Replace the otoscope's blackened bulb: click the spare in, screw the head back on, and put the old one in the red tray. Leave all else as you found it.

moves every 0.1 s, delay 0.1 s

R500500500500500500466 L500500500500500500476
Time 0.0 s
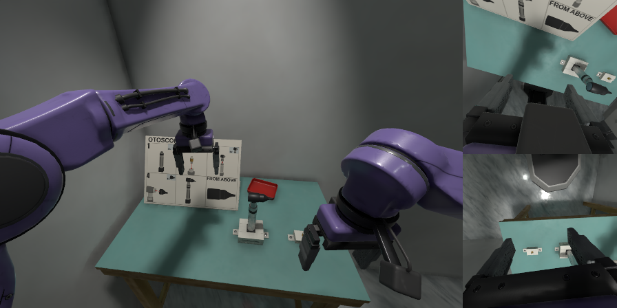C533 R548593294501600499400501498094e622550258 L477590358500600500600500502094e448530280

R499500501500503500500 L501502498501500500500
R498501504500509500500e499503507 L504504496504501499500
R496502509500521500500e497503511 L508510490509503498500
R493503514500534500500e494500514 L513516484515506497500
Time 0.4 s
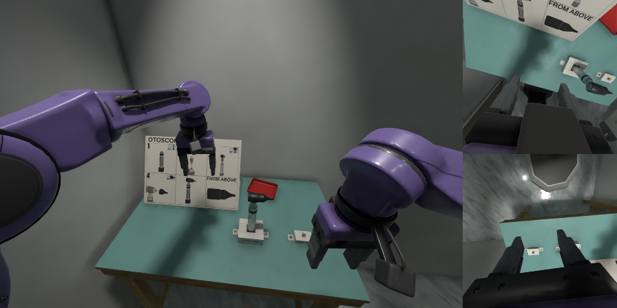C533 R547593295501600499400501504060e622550259 L477591358501600502600499502070e448529279

R490503520500548500500 L519523478520508496500
R488504524500559500500 L523526475524509495500
R487505526500566500500 L526529475527509495500
R486505528501569501500 L527530477528510495500
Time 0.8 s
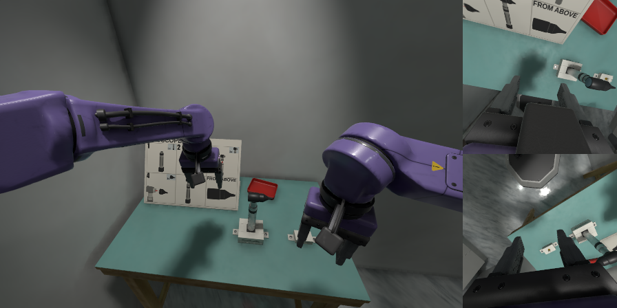C533 R544594302501600499417501555060e619549264 L484598351506597524600496493070e447521266

R487505527501566501500 L526530481526509495500
R488505525501560501500 L524527485524508495500e511494478
R489505522500553501500 L521524489521507496500e507497489
R491504518500543500500 L519520491517507496500e505499497
